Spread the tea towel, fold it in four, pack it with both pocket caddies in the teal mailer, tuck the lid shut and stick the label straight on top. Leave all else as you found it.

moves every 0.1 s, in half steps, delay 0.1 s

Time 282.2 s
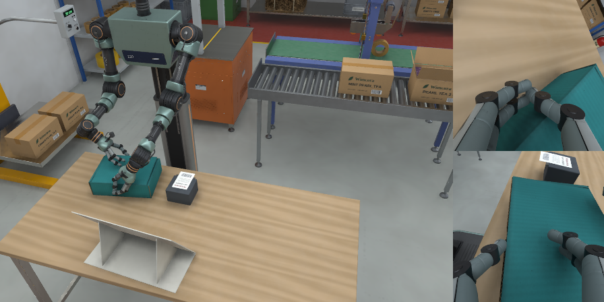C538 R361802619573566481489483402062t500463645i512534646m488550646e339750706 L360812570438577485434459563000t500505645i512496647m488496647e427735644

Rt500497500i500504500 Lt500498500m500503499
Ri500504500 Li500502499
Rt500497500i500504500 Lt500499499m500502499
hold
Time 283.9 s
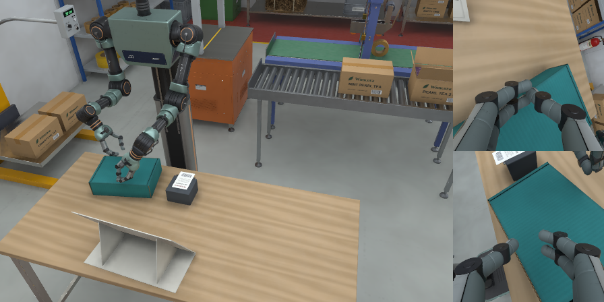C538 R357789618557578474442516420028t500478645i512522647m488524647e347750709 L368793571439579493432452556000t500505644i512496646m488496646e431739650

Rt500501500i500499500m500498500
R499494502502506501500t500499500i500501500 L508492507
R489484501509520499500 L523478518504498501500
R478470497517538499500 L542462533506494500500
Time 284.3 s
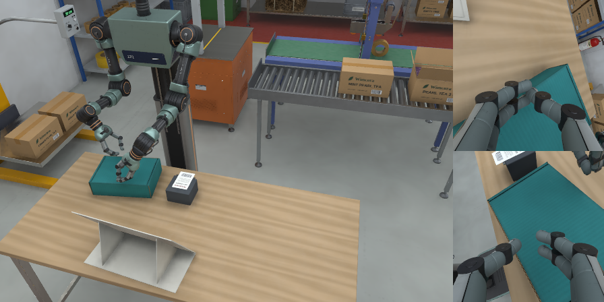C538 R357788618556578473439517422024t500480645i512520646m488521646e347750710 L369792572439579493432452555000t500505644i512496646m488496646e433741652

R468458495523556499500 L562446546505490497500
R463450496527568501500 L576438557503486492500
R463450496525572500500 L580438563500484487500
R460452493522572497500 L580442563499482485500
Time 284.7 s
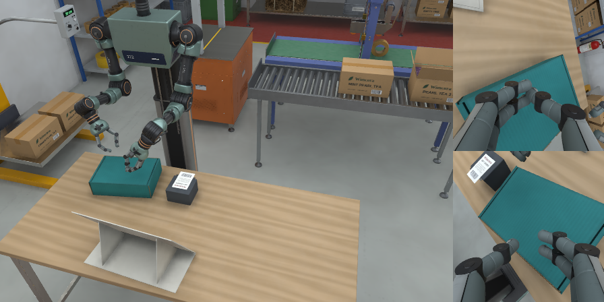C538 R350781617546582467416527452026t500478645i512521646m488521647e347750710 L381783580441580491427452549000t500505644i512496646m488496646e438746662

R460458493516568495500 L577452560497482484500
R464466494513560494500 L568462550498484487500
R472474495508548494500 L554472541499486489500
R482484498505530497500 L535482527498492493500
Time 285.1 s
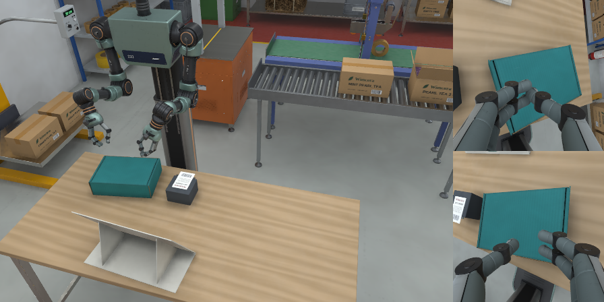C538 R342772615530586459406533502026t500478645i512521646m488521647e349750709 L397772593452586482417461539000t500505644i512496646m488496646e444750676

R492490499503516499500 L518490515499496496500
hold
L499498502500500500500
hold
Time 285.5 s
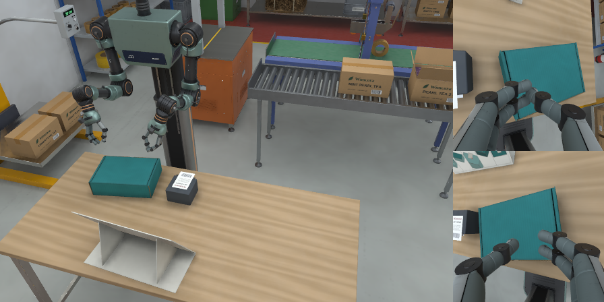C538 R339770614525587457408535517026t500478645i512521646m488521647e349750708 L402770596455587480414464536000t500505644i512496646m488496646e446750679

R501502503495494503500
R505506504484480511500
R509514505470464521500
R513520504454448529500
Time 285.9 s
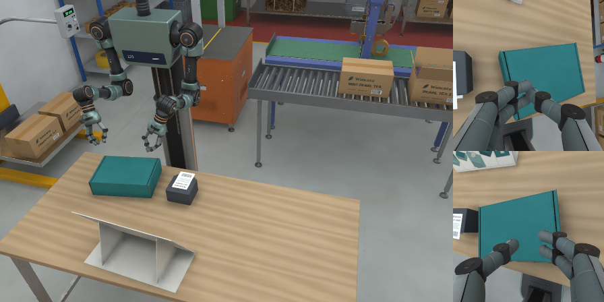C538 R339771614525585454406532509026t500478645i512521646m488521647e350750710 L402770596455587480414464536000t500505644i512496646m488496646e446750679

R513526504445438538500
R511526506442440546500
R511526506443444550500
R511526504445450551500
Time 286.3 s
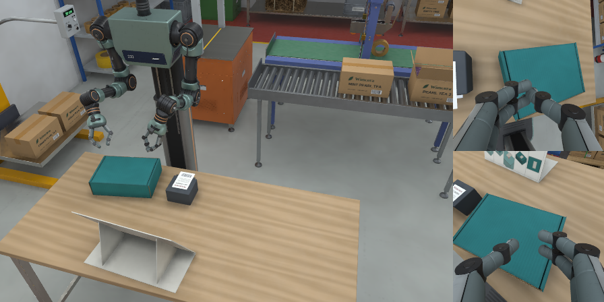C538 R342776614526572435407500462026t500478645i512521646m488521647e352749726 L402770596455587480414464536000t500505644i512496646m488496646e446750679

R509526503447454552500
R509522503451462551500
R508520503454470548500
R508520503457474547500
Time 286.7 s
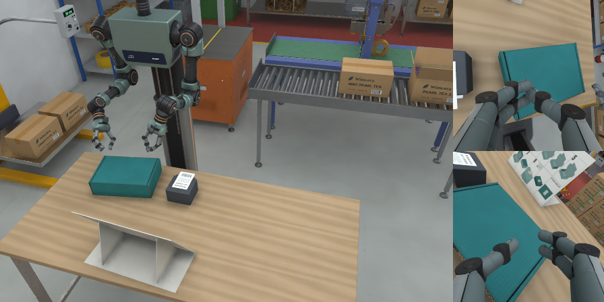C538 R344781614527553420433451444026t500478645i512521646m488521647e352747737 L402770596455587480414464536000t500505644i512496646m488496646e446750679

R505518504461478546500
R505518504464480543500
R506514502466480537500
R506512502470482532500
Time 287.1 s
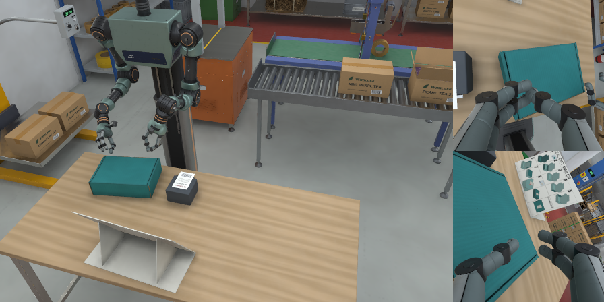C538 R345785614527538411464419455026t500478645i512521646m488521647e352746741 L402770596455587480414464536000t500505644i512496646m488496646e446750679

R504508501478488526500
R502504501489494515500
hold
hold
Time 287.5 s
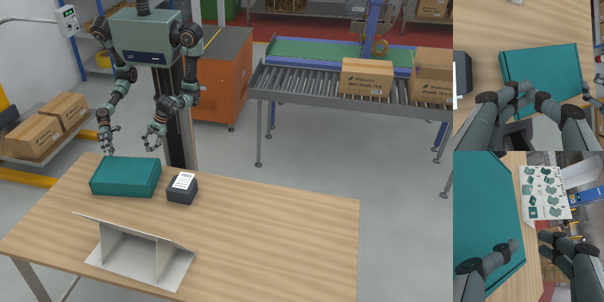C538 R346787614529528409484407466026t500478645i512521646m488521647e351747740 L402770596455587480414464536000t500505644i512496646m488496646e446750679

hold
R501498503 B499504501
B497512503
B495523506
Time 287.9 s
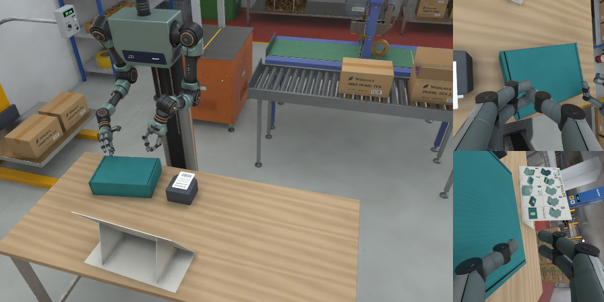C538 R347787614529528409484407466026t500478645i512521646m488521647e351747740 L403770596456587480414465536000t500505644i512496646m488496646e446750679

B493534510
B490544513
B488553515
B487558516
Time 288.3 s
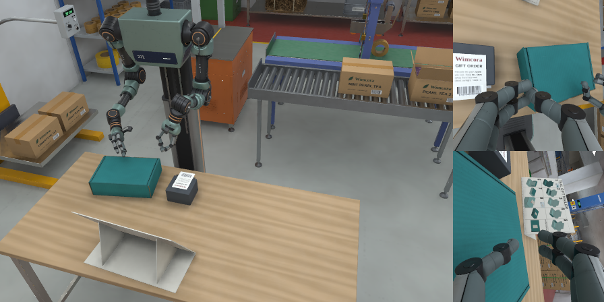C538 R366787611532528410485407466026t500478645i512521646m488521647e364747738 L423770596456587478413465533000t500505644i512496646m488496646e461750680

B486563517
B485564518
B484566519
L504498501 B485563518
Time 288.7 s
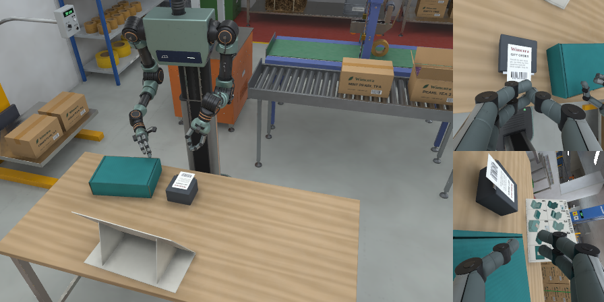C538 R400787608537528411487407465026t500478645i512521646m488521647e390747735 L457770596457587476411464529000t500505644i512496646m488496646e490750681

B486560517
B487555515
B489550514
B491541512
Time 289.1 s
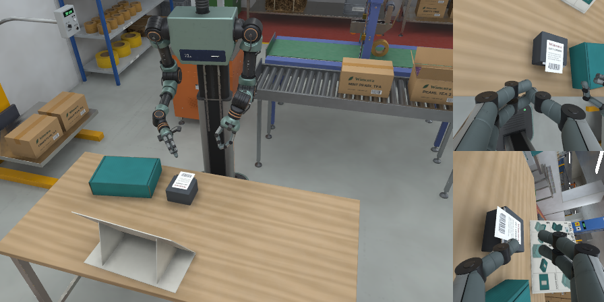C538 R432787608541528413489407464026t500478645i512521646m488521647e416747734 L490770597458587474410464524000t500505644i512496646m488496646e519750685

B493531509
B495520505
B498509502
hold
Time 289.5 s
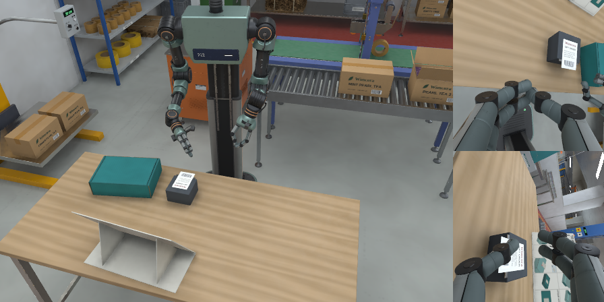C538 R447787608543528414490407464026t500478645i512521646m488521647e430747733 L506770599459587473409464522000t500505644i512496646m488496646e534750687

hold
hold
hold
hold
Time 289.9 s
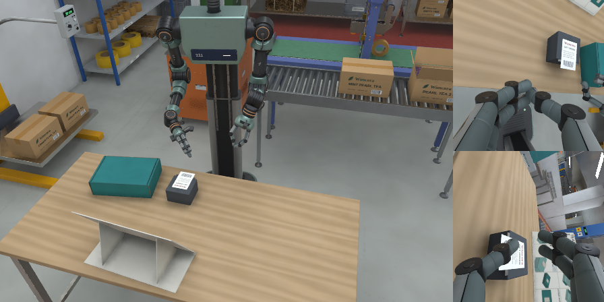C538 R445787608543528414489407464026t500478645i512521646m488521647e430747733 L503770599459587473409464522000t500505644i512496646m488496646e534750687

hold
hold
hold
R497524501
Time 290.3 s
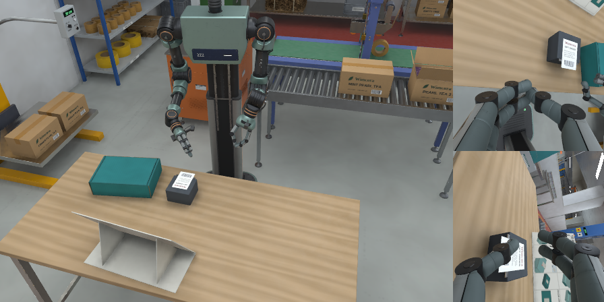C538 R447787608543528414490407464026t500478645i512521646m488521647e431747733 L505770599459587473409464522000t500505644i512496646m488496646e535750687

R499550502
R499568504
R497572503
R497562503501500498500
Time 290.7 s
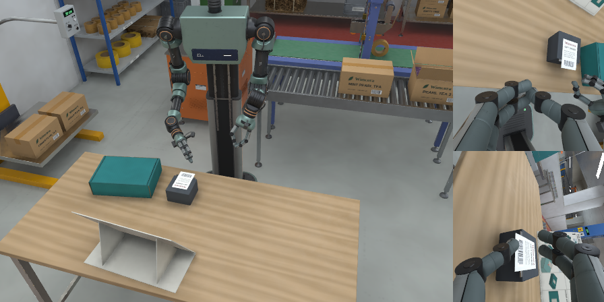C538 R446800608543528414489407464026t500478645i512521646m488521647e429748729 L504770599459587473409464522000t500505644i512496646m488496646e535750687

R499546502
R499522502500500500500
R499506502
hold
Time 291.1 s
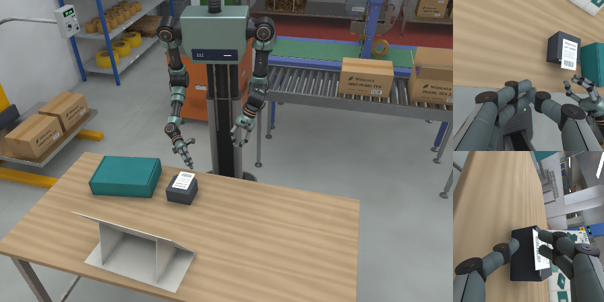C538 R446807608544528414488407464026t500478645i512521646m488521647e428749725 L504770599459587473409464522000t500505644i512496646m488496646e535750687

R501498503
R500498500
R498500487
R494502475
R492502468
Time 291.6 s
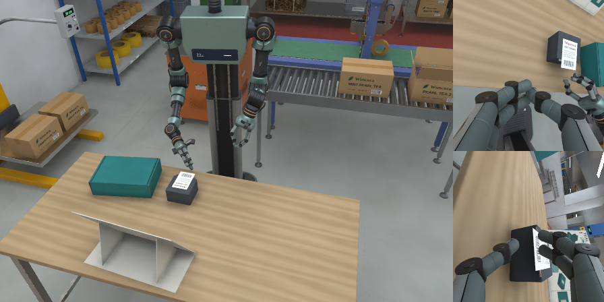C538 R445807606544528414489407464026t500478645i512521646m488521647e428749724 L504770599459587473409464522000t500505644i512496646m488496646e535750687

R493504466
R494502468
R494502468
R493502470
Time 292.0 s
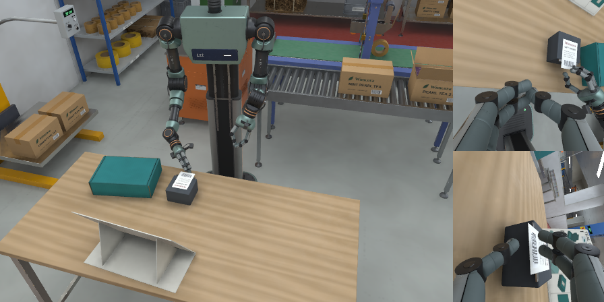C538 R444808598544528414489407464026t500478645i512521646m488521647e426750717 L504770599459587473409464522000t500505644i512496646m488496646e535750687

R493502472
hold
R499500497
hold
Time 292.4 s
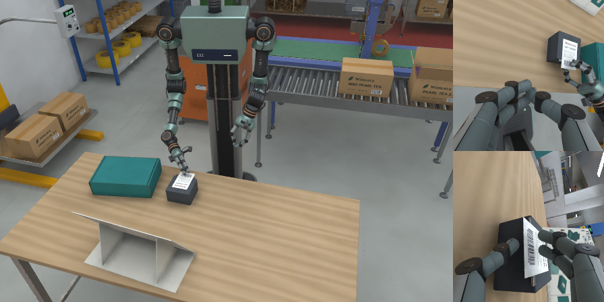C538 R443809594544528414489407464026t500478645i512521646m488521647e425751711 L504770599459587473409464522000t500505644i512496646m488496646e535750687

hold
Rt500503500i500496500m500496500
Rt500504500m500495500
Rt500504500i500496500m500495500
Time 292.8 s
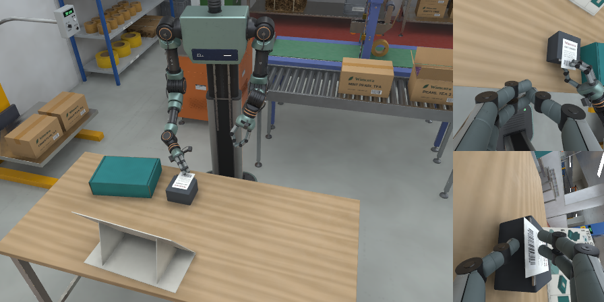C538 R443809594544528414489407464023t500480645i512519646m488520647e425751711 L504770599459587473409464522000t500505644i512496646m488496646e535750688

Rt500504500i500496500m500495500
Rt500504500i500496500m500495500
Rt500504500i500496500m500495500
Rt500504500i500496500m500495500
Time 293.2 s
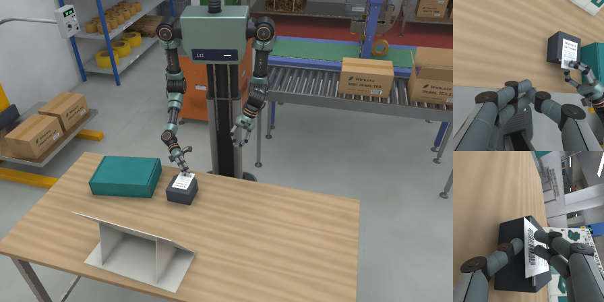C538 R443809594544528414489407464012t500485645i512514646m488513647e425751711 L504770599459587473409464522000t500505644i512496646m488496646e535750687

Rt500504500i500496500m500495500
Rt500504500i500496500m500498500
Rt500504500i500495500m500500499
Rt500504500i500495500m500500499
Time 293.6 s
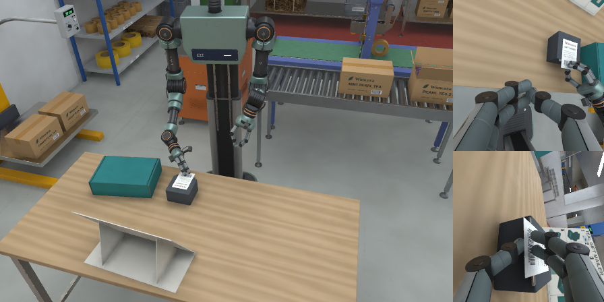C538 R443809594544528414489407464004t500489645i512510646m488511647e425751711 L504770599459587473409464522000t500505644i512496646m488496646e535750687

Rt500504500i500495500
R500498500t500501500i500500499
Rt500504498i500497498m500494498
Rt500510494i500493496m500489496
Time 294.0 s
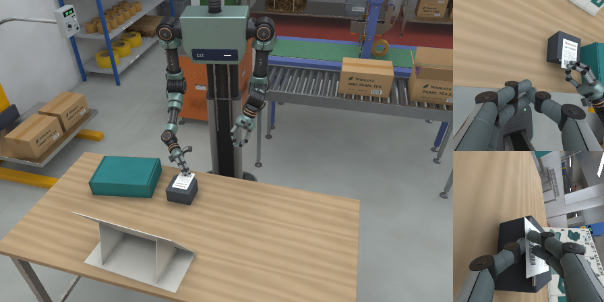C538 R443809594544528414489407464000t500492645i512507646m488512647e425751711 L504770599459587473409464522000t500505644i512496646m488496646e535750687

Rt500514492i500490495m500487494
Rm500488495
Rt500512494i500490496m500488495
R501498504
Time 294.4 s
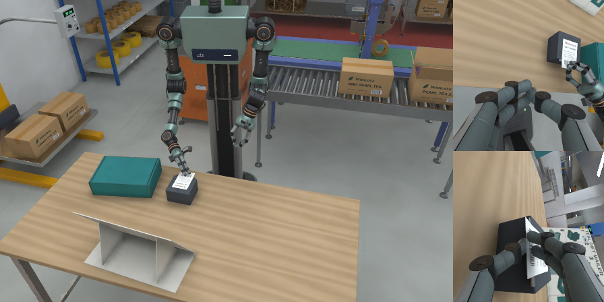C538 R443808593544528414489407464000t500494644i512505645m488510646e425751711 L504770599459587473409464522000t500505644i512496646m488496646e535750687

R502486511
R504474520
R507468528
R508462526i500489495m500491496
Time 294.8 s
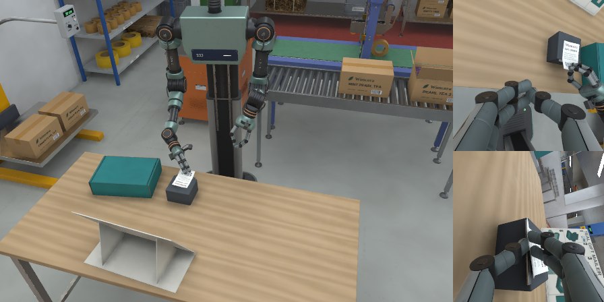C538 R443804596543528414489407464000t500494644i512506646m488508645e426750716 L504770599459587473409464522000t500505644i512496646m488496646e535750688

R509458524
R509454524
R509440530
R511430535
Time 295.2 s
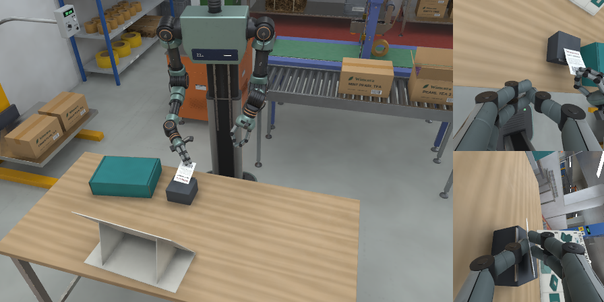C538 R445796601543528414489407464000t500494644i512506646m488508646e428749723 L504770599459587473409464522000t500505644i512496646m488496646e535750687

R511424531
R508422526
R505436516
R502452511
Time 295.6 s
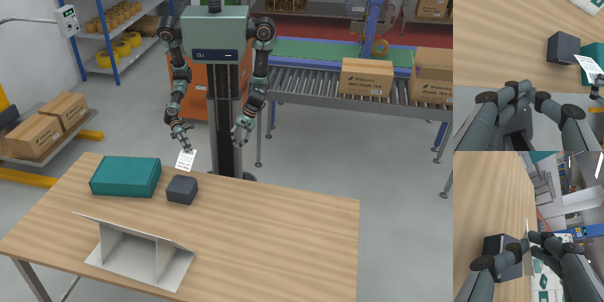C538 R447779607543528414489407464000t500494644i512506646m488508646e432746734 L504770599459587473409464522000t500505644i512496646m488496646e535750687

R503474505
R501490503
hold
hold
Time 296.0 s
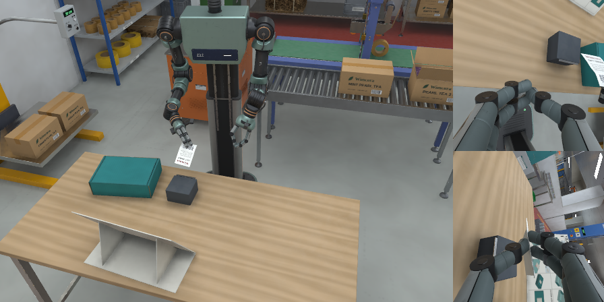C538 R447776608543528414489407464000t500494644i512506646m488508646e432746736 L504770599459587473409464522000t500505644i512496646m488496646e535750687

B500498500
Ri500488494 B500491500
B501480500
B501469500
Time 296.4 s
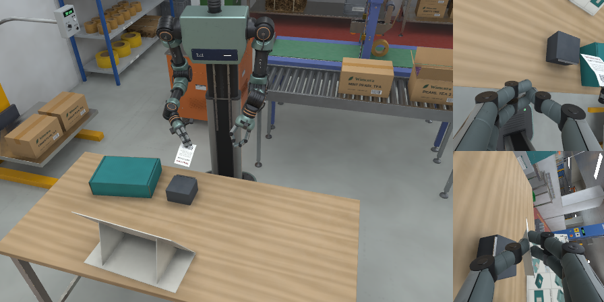C538 R445776608543528414489407464000t500494644i512505645m488508646e428746736 L502770599458587473410464522000t500505644i512496646m488496646e531750688

B501460501
B501451501
B502443501
B502438500
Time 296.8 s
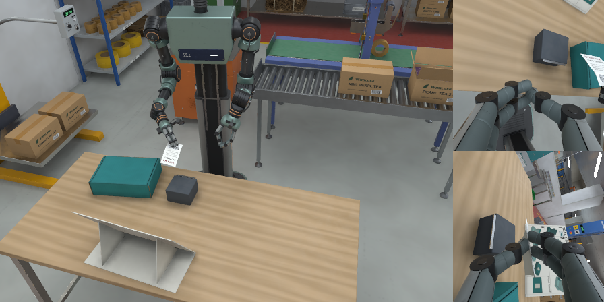C538 R427776610544528414489407464000t500494644i512505645m488508646e414746737 L484770601459587473409464522000t500505644i512496646m488496646e517750689

B502434500
B501432501
B502432501
B502434500
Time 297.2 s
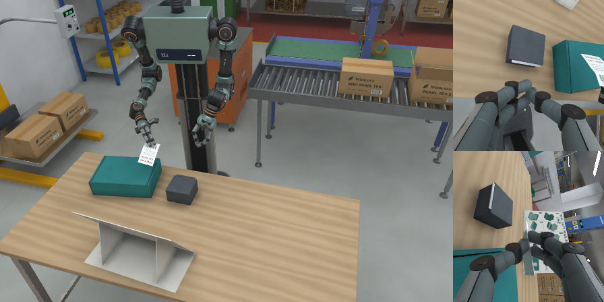C538 R395776612544528415489407464000t500494644i512505645m488508646e380746740 L452770604459587473409464522000t500505644i512496646m488496646e482750692

B502436500
B501439501
R501498503499500502500 B501447501
B501453500
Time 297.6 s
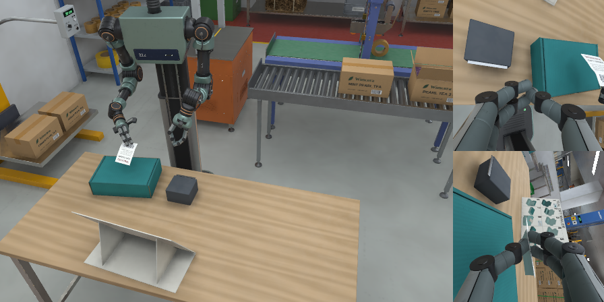C538 R371776615544528415489407464000t500494644i512505645m488508646e359746742 L428770606459587473409464522000t500505644i512496646m488496646e462750694

R506498502 B501463500
B501472500
B501482500
Rt500511495i500487493m500491497
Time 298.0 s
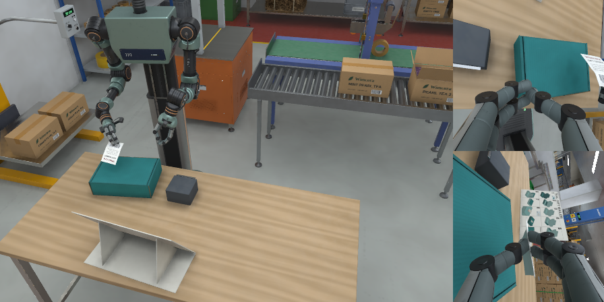C538 R356776616544528415489407464000t500494644i512505645m488508646e343746743 L413770607460587473409465522000t500505644i512496646m488496646e445750696

hold
hold
hold
hold
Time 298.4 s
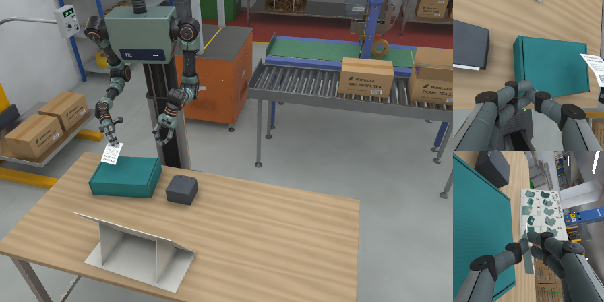C538 R356776616544528415490407464000t500494644i512505645m488508646e341746743 L414770607459587473409464522000t500505644i512496646m488496646e443750696

hold
hold
hold
hold
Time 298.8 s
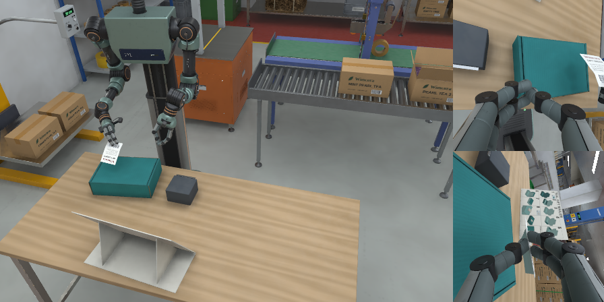C538 R356776616544528415489407464000t500494644i512505645m488508646e341746744 L413770607459587473409464522000t500505644i512496646m488496646e443750696

R512502496500496500500 L491510495493520502500
R522508486500490500500 L479522487485544506500
R529514476500486500500 L468534476478566508500
R532518473500484500500 L463540471473578510500
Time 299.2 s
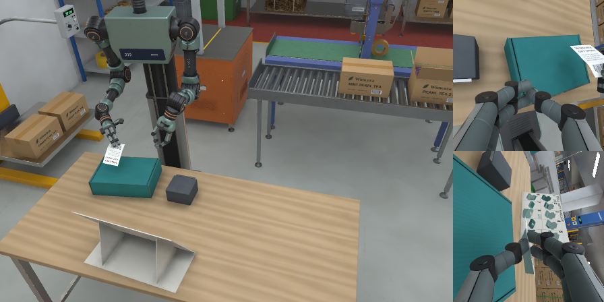C538 R360778613549528417492407464000t500494644i512505645m488508646e342747739 L409774604449583478421465550000t500505644i512496646m488496646e446750692

R531518477500484500500 L465536471473578510500
R524516485500486500500 L473528474476570509500
R515514492500492500500 L479520480475554511500
R509514497500496500500 L484518484475540513500
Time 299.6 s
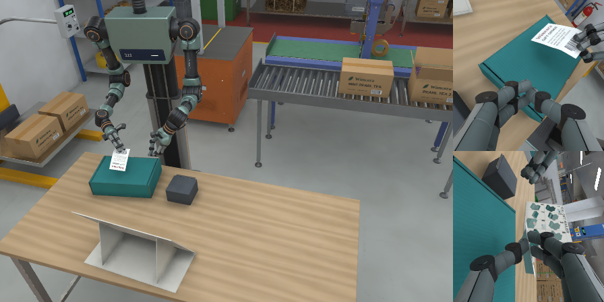C538 R365782609556528422495407463000t500494644i512505645m488508646e342749733 L403781599437577492455472585000t500505644i512496646m488496646e448748683

R507512498 L490514486474532514500
R504512499 L493512483474532514500
R502514501 L496512482474532514500
R500516500 L496510482474530514500
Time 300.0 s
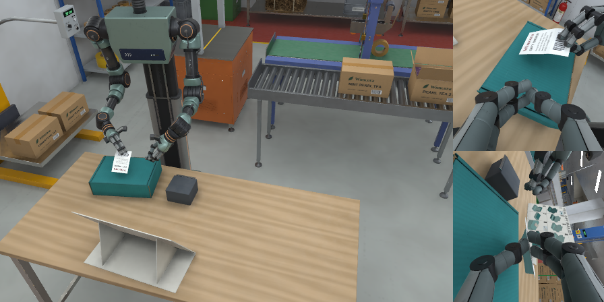C538 R366785608557528423495407463000t500494644i512505645m488508646e342749730 L400784595426568496484488598000t500505644i512496646m488496646e451746676

R499514502 L495508484474530514500
R500514506 L496506486476530515500
R499518508503500499500 L496504488482524511500
R501524509507500498500 L498504489487516506500
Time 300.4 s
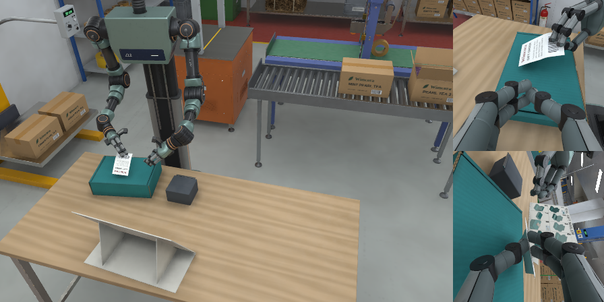C538 R366788609557528423495407463000t500494644i512505645m488508646e342749730 L399786591420560501503503600000t500505644i512496646m488496646e452744671

R501528511511500499500 L498502493
R502528513513500498500
R502530518516500497500 L499500502
R501526517518500498500
